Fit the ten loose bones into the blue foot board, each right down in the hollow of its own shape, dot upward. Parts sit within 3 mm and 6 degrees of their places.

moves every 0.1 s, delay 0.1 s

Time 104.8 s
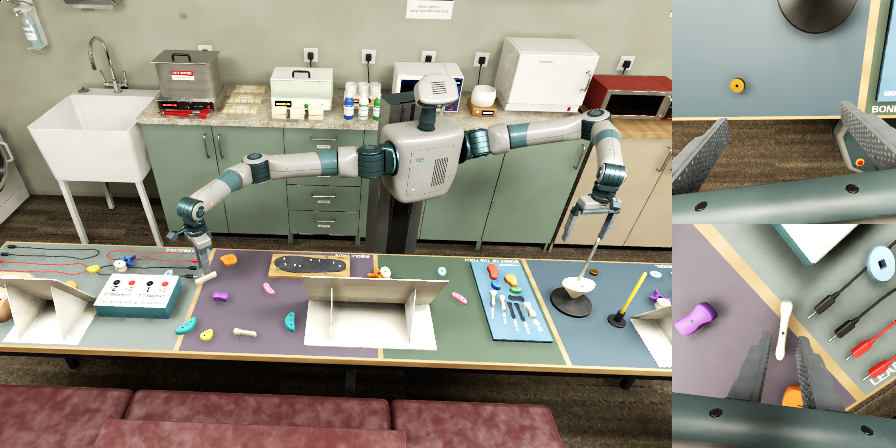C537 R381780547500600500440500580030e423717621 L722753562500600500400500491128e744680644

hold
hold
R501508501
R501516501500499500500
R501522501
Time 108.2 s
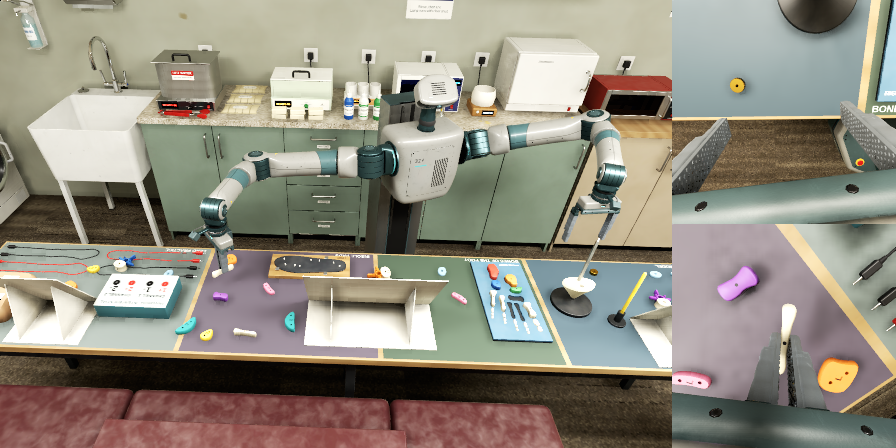C537 R402778545499600500439499579009e423717626 L722753562500600500400500491128e744680644

R570494495e500502502 Le500498499
R569495496e500503496
R570493496
R570494497
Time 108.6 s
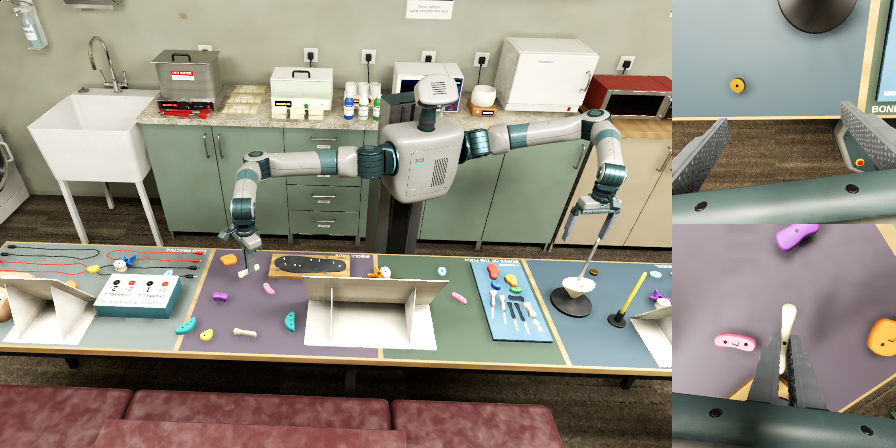C537 R425776543499600500439499579009e423718628 L722753562500600500400500491128e744680644

R570494497e500499483
R570494496e500498478
R570494496e500498475
R570495496e501496469
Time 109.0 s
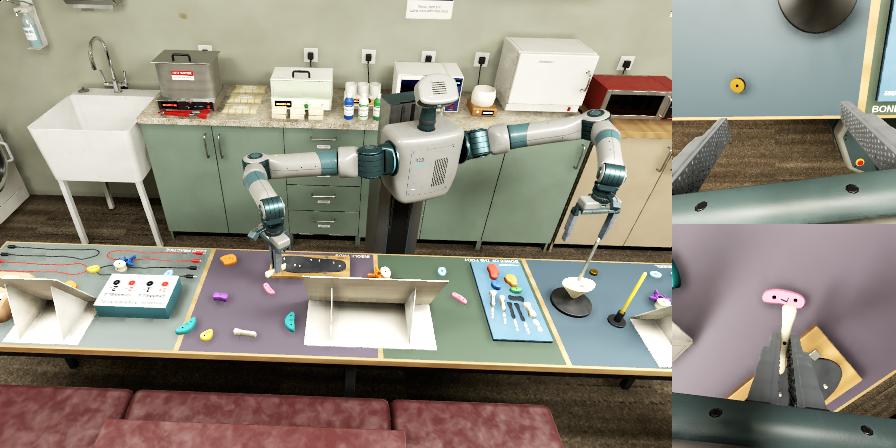C537 R452774542499600500439499579009e424718621 L722753562500600500400500491128e744680644

R570495496e502494464
R570495496e504493458
R570495495e506493453
R569495495
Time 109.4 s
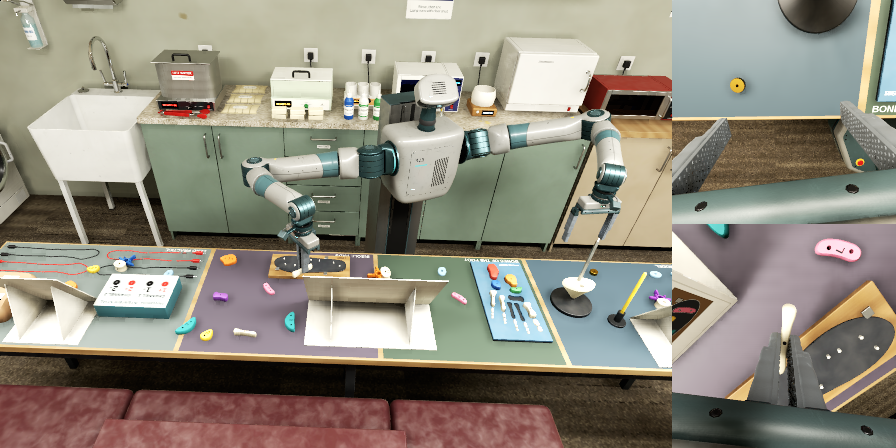C537 R476773540499600500439499579009e425715607 L722753562500600500400500491128e744680644

R569496495
R569496495
R570497494
R570497493
